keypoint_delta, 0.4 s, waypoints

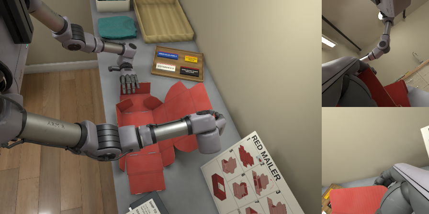R 280 768 545, -28 51 81, 95 27 16, 56, tips 15 10 125, 23 80 125, 5 82 125, -14 82 122, -36 83 110. L -54 907 732, 16 50 -85, -9 87 49, 96, tips 15 12 123, 26 -106 124, 5 -106 126, -16 -106 122, -39 -101 104. Base. Camera 986, 10 80 59, 99 -12 0

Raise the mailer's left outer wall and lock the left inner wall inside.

R471480493507500500481491501t500506500i500493500m500492500r500492500l502492500 L500500500t500500500i499501500m500500500r500500500l500498500 B500500500
